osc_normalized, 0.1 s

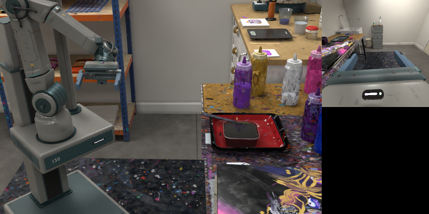R 418 15 1041, 74 -66 -13, -66 -75 5, 110. Camera 1406 -554 1541, -68 57 -46, 65 76 -3

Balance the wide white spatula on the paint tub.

[0.113, 0.068, -0.036, 0.026, 0.012, 0.109, -1.00]
